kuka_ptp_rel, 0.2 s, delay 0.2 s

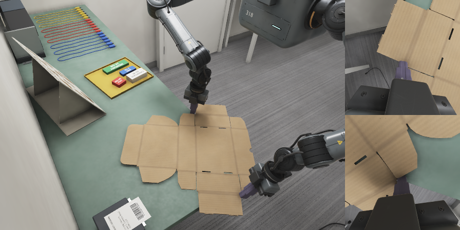R joints 79 15 -115 107 -67 -21 148, 339 -51 834, 4 -2 -100, 55 -83 4, 0. L joints 34 77 -71 109 -29 -19 79, 432 375 831, 43 -18 -89, -41 -91 -1, 0. Torso joints 469. Base. Camera 891 580 1622, -41 -59 -70, -84 54 3

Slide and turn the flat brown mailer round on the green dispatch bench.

R: PTP_REL {A1 0.42, A2 4.07, A3 -0.05, A4 0.10, A5 1.61, A6 -1.75, A7 -0.68}
R: GRIP(0.1)
L: PTP_REL {A1 -2.31, A2 0.34, A3 -0.80, A4 5.13, A5 3.00, A6 -6.02, A7 2.87}
L: GRIP(0.3)
